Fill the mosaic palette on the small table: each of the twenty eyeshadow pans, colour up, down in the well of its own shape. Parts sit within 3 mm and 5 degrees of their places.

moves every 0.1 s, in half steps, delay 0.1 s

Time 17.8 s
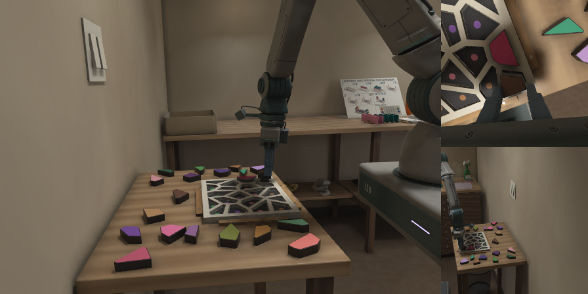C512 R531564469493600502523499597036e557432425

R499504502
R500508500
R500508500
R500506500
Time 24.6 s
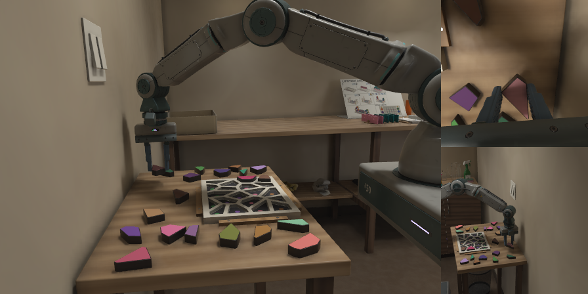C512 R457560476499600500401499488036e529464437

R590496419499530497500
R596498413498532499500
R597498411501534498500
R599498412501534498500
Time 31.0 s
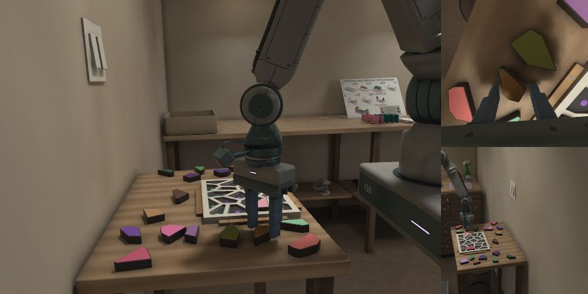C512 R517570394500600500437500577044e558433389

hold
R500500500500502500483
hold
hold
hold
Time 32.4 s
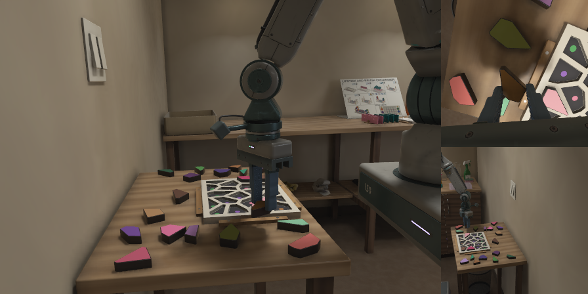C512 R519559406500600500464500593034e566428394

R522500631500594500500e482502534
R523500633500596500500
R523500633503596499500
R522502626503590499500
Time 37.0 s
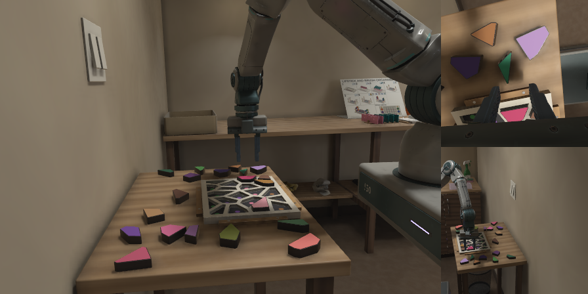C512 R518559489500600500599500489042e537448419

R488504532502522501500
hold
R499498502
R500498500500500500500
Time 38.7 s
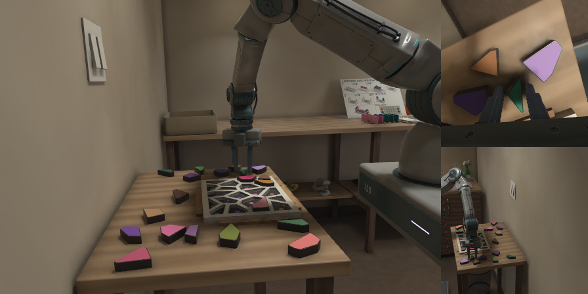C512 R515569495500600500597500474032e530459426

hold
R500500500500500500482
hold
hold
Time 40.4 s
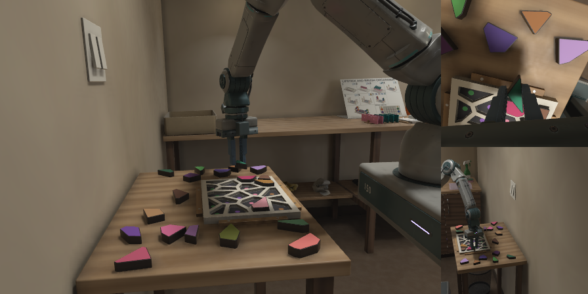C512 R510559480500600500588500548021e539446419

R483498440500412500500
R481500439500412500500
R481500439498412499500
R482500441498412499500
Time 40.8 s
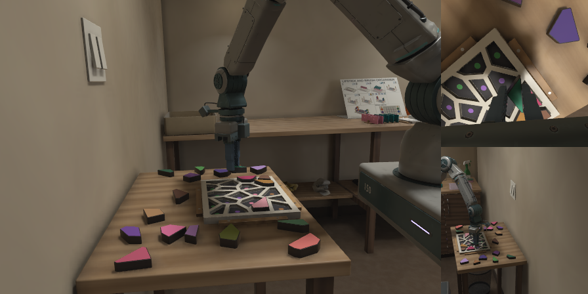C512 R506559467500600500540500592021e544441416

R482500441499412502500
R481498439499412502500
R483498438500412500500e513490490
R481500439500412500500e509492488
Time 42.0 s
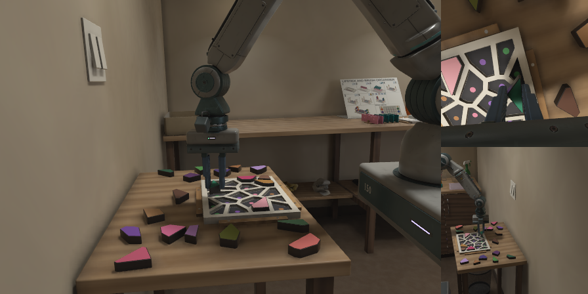C512 R495560430500600500400500506021e550436414

R497524486500478500500
R498518495
R500512500
hold
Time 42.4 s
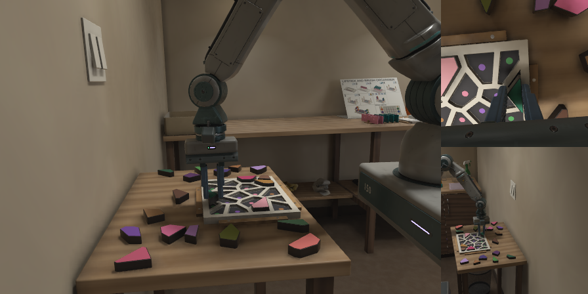C512 R494564427500600500400500492021e547438414

hold
hold
R498500499
R498502499
R501506498
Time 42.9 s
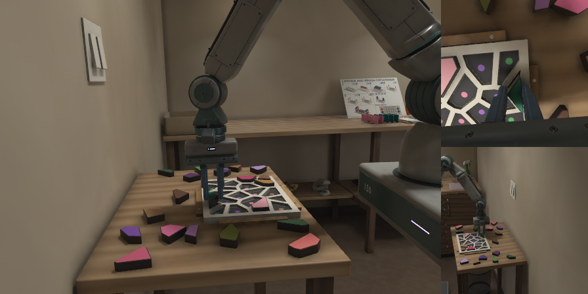C512 R494565427500600500400500493021e547438414

R501508498
R500510500
R500508500
R500508500
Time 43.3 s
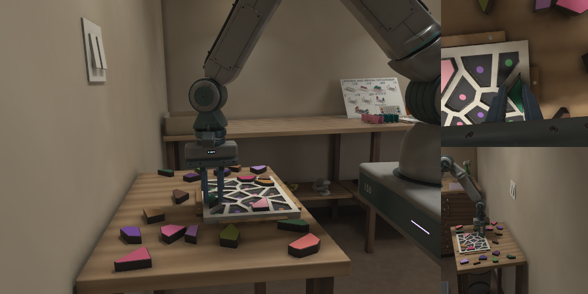C512 R494567427500600500400500493021e546439414

R500508500
R500508500
R500500500
hold
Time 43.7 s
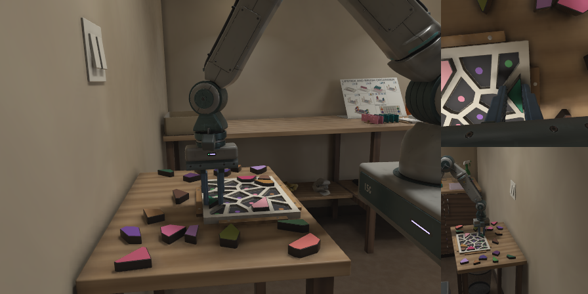C512 R494568427500600500400500493021e545440414

hold
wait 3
R500500500500500500510
R500500500500500500508
hold
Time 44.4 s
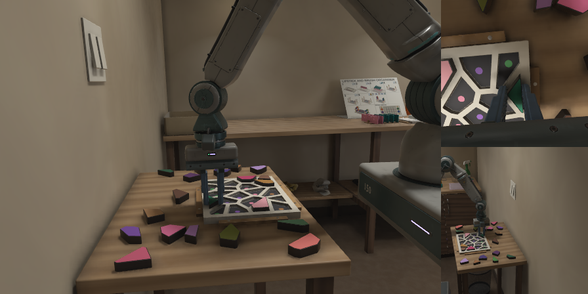C512 R494568427500600500400500493025e545440414

hold
hold
R500494500
R500484500
R498470495500502500500
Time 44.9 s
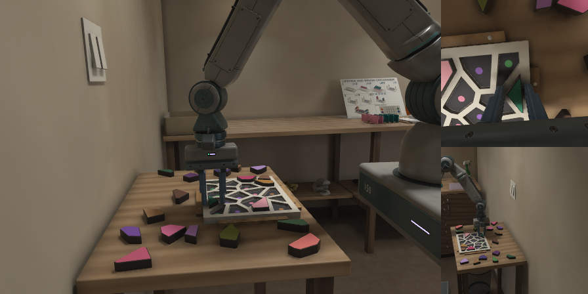C512 R494567427500600500400500493029e546439414

R492460486500506500500
R479462460500514500500
R464474432500526500500
R448488402500538500500
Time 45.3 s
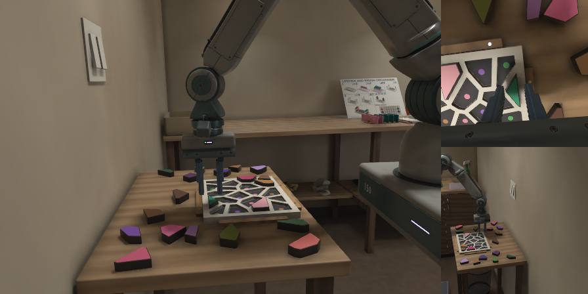C512 R492560423500600500400500498029e549437411

R439496382500546500500
R432500371500548500500
R431502368500550500500
R438504379500546500500e474550419
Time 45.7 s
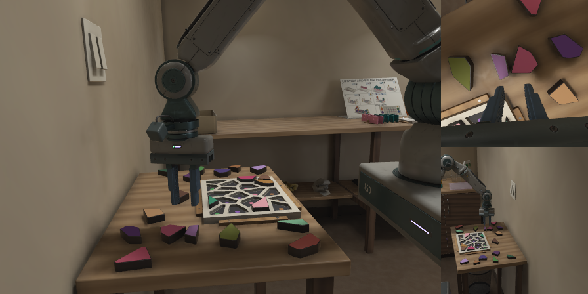C512 R479558399500600500404500529029e544442397

R445504393500540500500
R460504420500530500500
R474504451500520500500
R487502478499510502500
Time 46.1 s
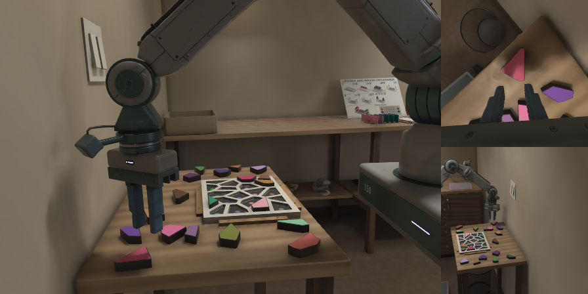C512 R467559377500600500417500556029e539452382

hold
hold
hold
hold
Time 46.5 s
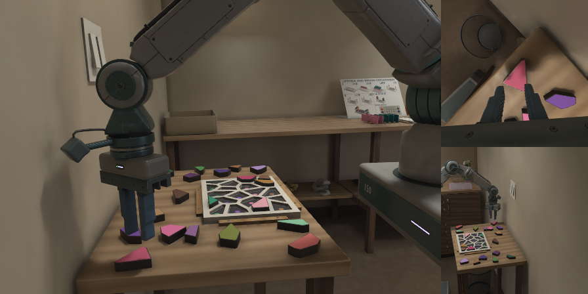C512 R465559374500600500420500560029e539453380

R500500500
R500504500500500500524
R500512500
R500520500
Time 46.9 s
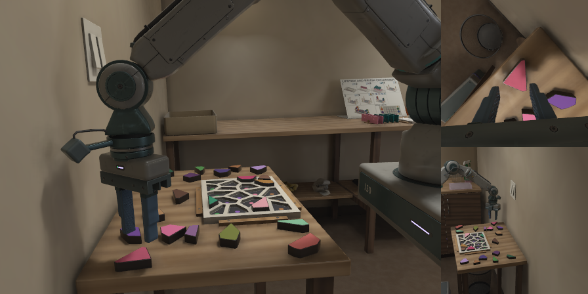C512 R465560374500600500420500559053e539454381

R500526500
R500530500
R500530500
R500526500
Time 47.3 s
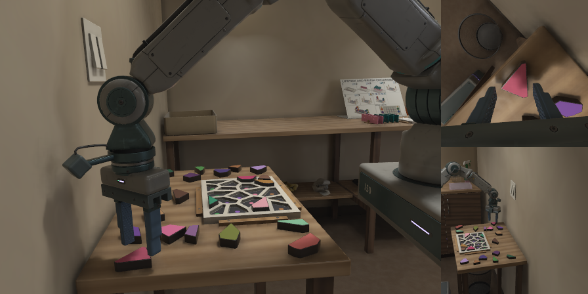C512 R465566374500600500420500559053e537456380

R503520499
R501512498
R500504500
hold
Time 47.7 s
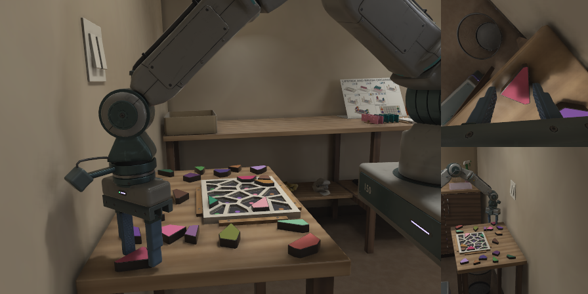C512 R465569374500600500420500559053e535458380

hold
hold
R500500500500500500482
hold
hold
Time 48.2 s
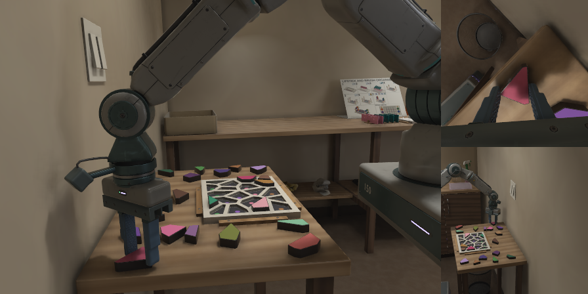C512 R465569374500600500420500559041e535458380

hold
R500496500
R500488500
R500476500
R501464503500504500500
R506458511500512500500
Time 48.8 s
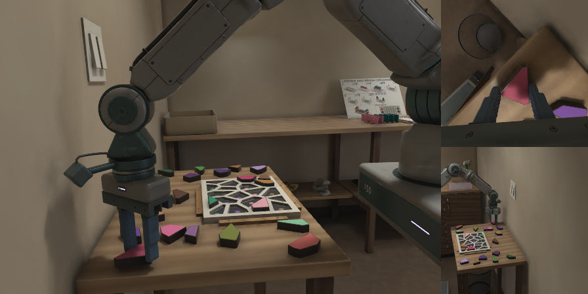C512 R465567374500600500420500559041e536457380

R518464524500528500500
R531474542501546498500
R541488559501568498500e528468500
R549496573500584500500e528470500
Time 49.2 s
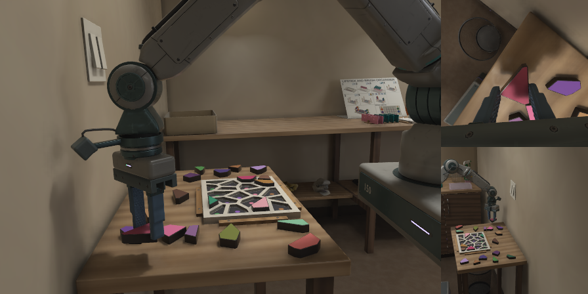C512 R469559379500600500433500574041e541451381

R554500577500590500500e527472502
R557498580501592498500
R556500582501594498500
R557500580501594498500
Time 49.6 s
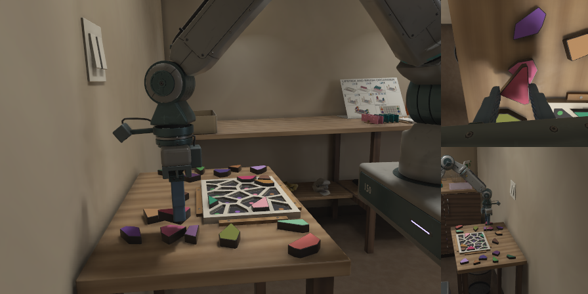C512 R480559395500600500492500600041e546444382

R554498581503594499500
R556498582503592499500
R557500580500592500500e511490504
R557500580500594500500
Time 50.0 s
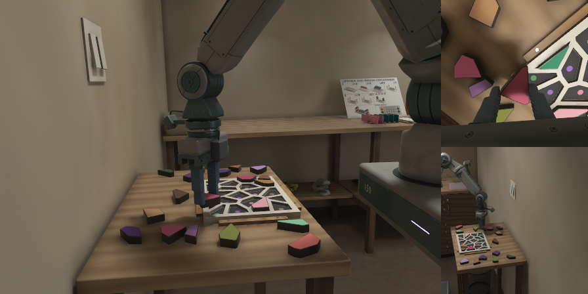C512 R493559412500600500559500581041e550440384

R555500579503594499500
R556500582503592499500
R556500582500592500500
R554500577500590500500
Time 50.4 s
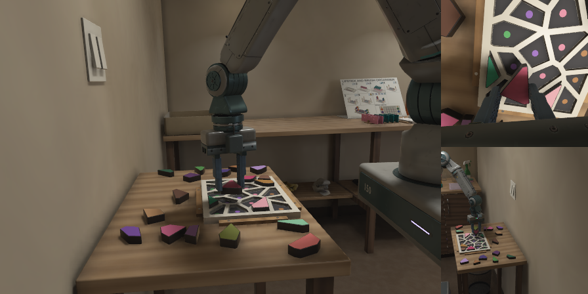C512 R507559431500600500599500516041e551439387

R549504568501582498500e484510509
R540512556501566498500e477516508
R527520541500544500500e477516510
R517524524500524500500e477516508
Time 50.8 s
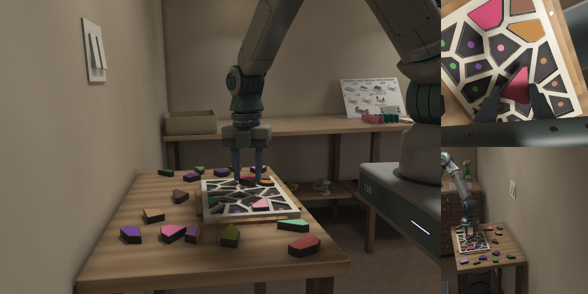C512 R515560443500600500594500465041e548441389

R507520509502510501500e484510507
R501514503
R500506500500500500500
hold
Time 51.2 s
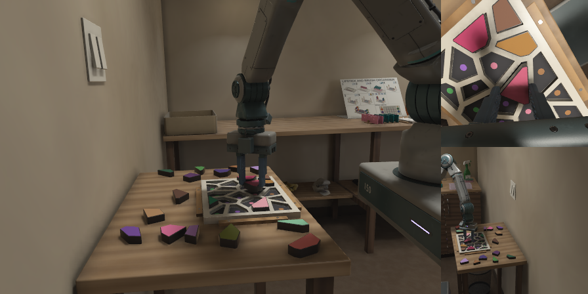C512 R518565447500600500589500454041e544443391

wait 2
R500500500
R500502500
R501506498
R500510500
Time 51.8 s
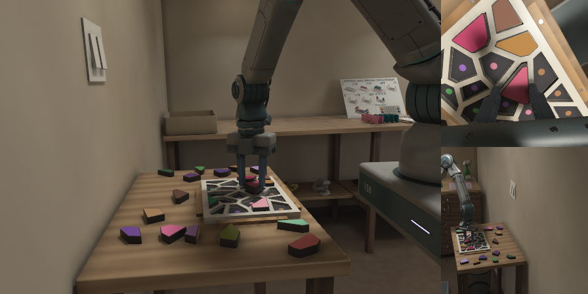C512 R518565446500600500589500454041e544443391

R500510500
R500508500
R500508500
R500508500
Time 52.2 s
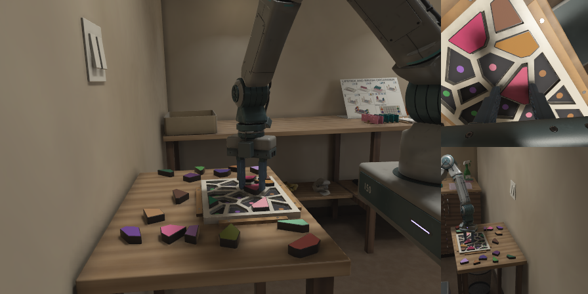C512 R518567446500600500589500454041e543444392

R500506500
R500500500
hold
hold
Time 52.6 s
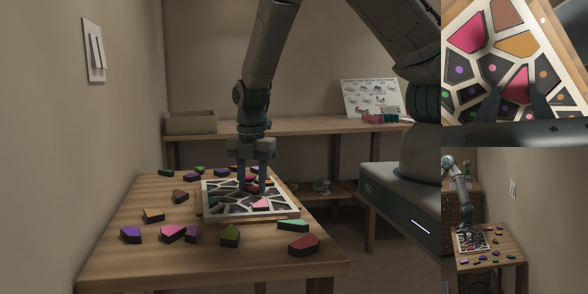C512 R518568446500600500589500455041e542445392

hold
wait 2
R500500500500500500510
R500500500500500500508
hold
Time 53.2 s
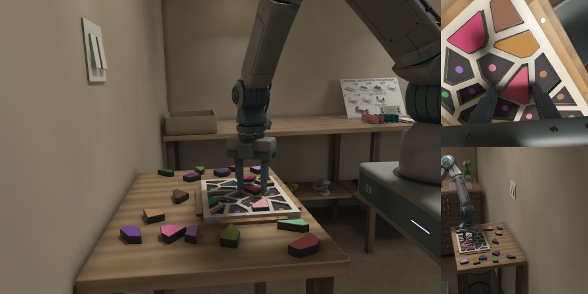C512 R517568446500600500589500455050e542445392

R500492500
R500482500
R496468494500494500500
R487460484500486500500
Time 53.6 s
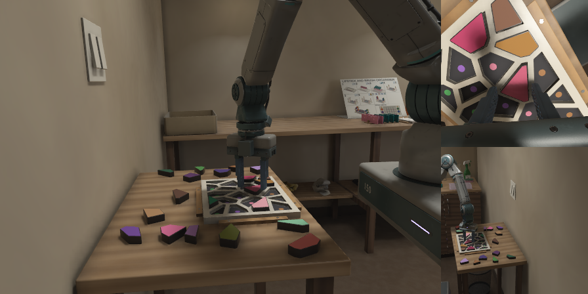C512 R518565446500600500589500455049e543444391

R473464466500468500500
R455476444500446500500
R436488421500426500500
R423496406500412500500
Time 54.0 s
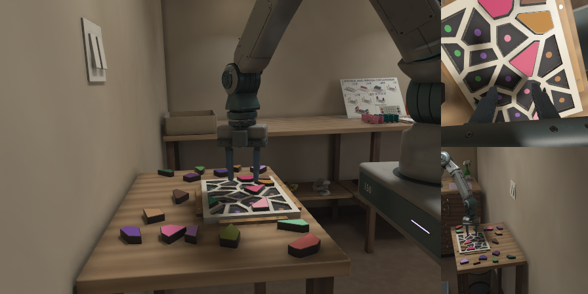C512 R508558435500600500600500492049e550440386

R420500398500406500500e498512471
R420502398498404499500e491518473
R420502398498404499500
R421502400499406502500
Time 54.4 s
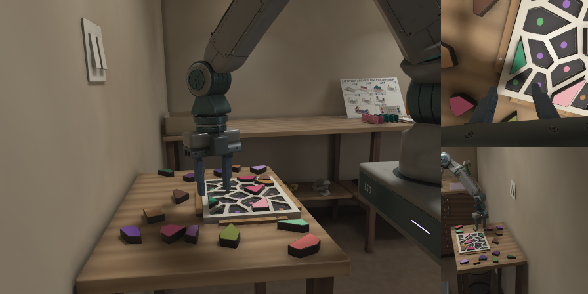C512 R492558416500600500586500551049e549442382

R429502408499414502500
R439504420500426500500
R455504444498448499500
R472504468497468501500
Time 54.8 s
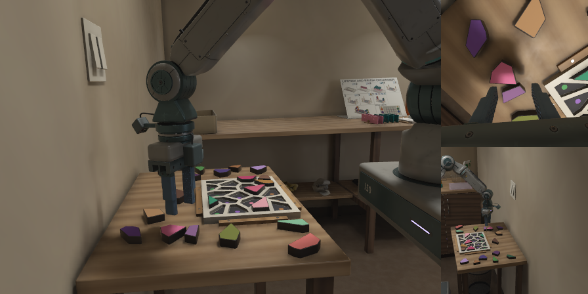C512 R478559398500600501541499591049e545447379

R488502487499486502500
hold
hold
hold
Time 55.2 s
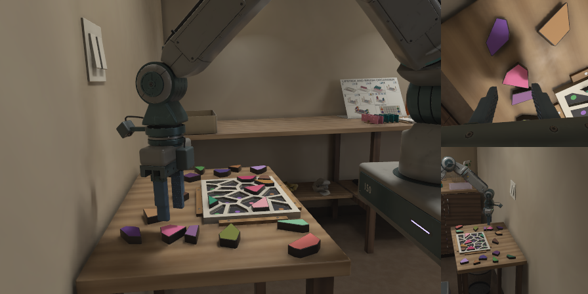C512 R475559395500600500532500595049e544449378

hold
hold
R500508500500500500509
R500518500
R500526500
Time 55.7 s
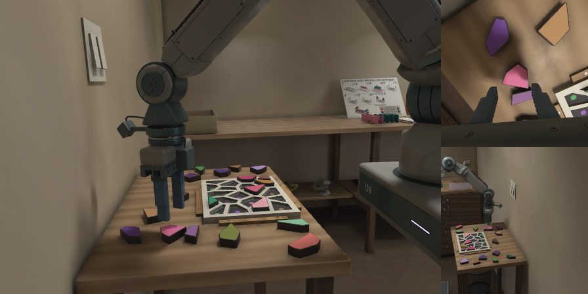C512 R475560395500600500533500595054e544449378

R499530502
R500528500
R500526500
R500520500
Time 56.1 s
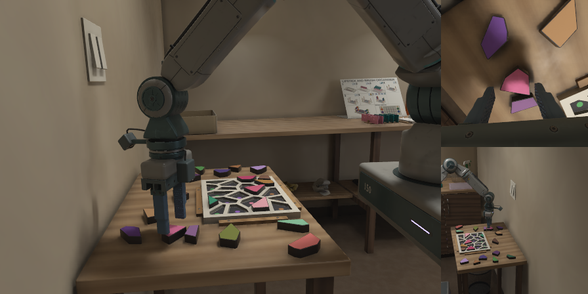C512 R475566395500600500533500595058e541452378

R500514500
hold
R500502500
hold
